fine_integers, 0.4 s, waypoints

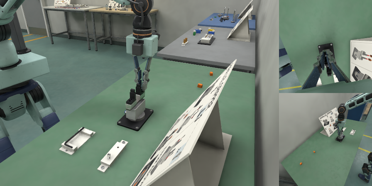R 593 250 121, 0 -1 -100, 97 24 -1, 9. Base. Camera 995 -299 455, -53 70 -48, 80 60 0
59256,25020,12129,19325,24765,-107,903,0,0,0

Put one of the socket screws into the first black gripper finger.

59895,24986,12224,27640,14799,-110,1507,0,5,1
